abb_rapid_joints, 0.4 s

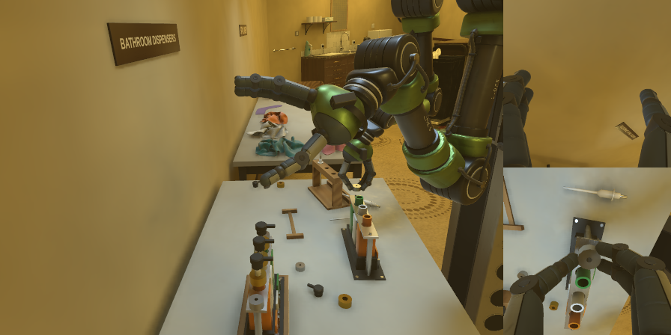R joints -52 -30 132 -25 -69 -141, 265 -57 174, 0 0 -100, -97 -26 0, 19, tips 0 -18 145, 12 18 146, -12 18 146. L joints 35 3 141 -11 -87 -46, 512 495 521, 96 28 -8, -25 64 -73, 126, tips 0 75 145, 12 -74 147, -12 -74 147. Torso joints 788. Base. Camera 467 962 653, 11 -92 -37, -99 -9 -7
T_ROB_R: MoveAbsJ [-51.9,-30.4,131.6,-24.6,-69.3,-140.9], vmax, fine, tool0;
T_ROB_R: g_MoveTo 18.6;
T_ROB_R: Set_thumb [0.0,-17.6,144.7];
T_ROB_R: Set_index [11.5,18.2,146.3];
T_ROB_R: Set_middle [-11.5,18.0,146.4];
T_ROB_L: MoveAbsJ [35.2,2.6,141.3,-10.7,-86.5,-46.3], vmax, fine, tool0;
T_ROB_L: g_MoveTo 126.1;
T_ROB_L: Set_thumb [0.0,75.2,145.4];
T_ROB_L: Set_index [11.5,-74.1,146.5];
T_ROB_L: Set_middle [-11.5,-74.1,146.5];
Set_torso [788.0];
Set_base [0.0,0.0,0.0];

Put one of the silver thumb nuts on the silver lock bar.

T_ROB_R: MoveAbsJ [-51.8,-30.5,131.4,-24.5,-68.8,-140.9], vmax, fine, tool0;
T_ROB_R: g_MoveTo 3.8;
T_ROB_R: Set_thumb [0.0,-6.6,140.8];
T_ROB_R: Set_index [11.5,8.8,142.8];
T_ROB_R: Set_middle [-11.5,7.3,142.6];
T_ROB_L: MoveAbsJ [35.2,2.6,141.3,-10.7,-86.6,-46.3], vmax, fine, tool0;
Set_base [0.1,0.1,0.0];
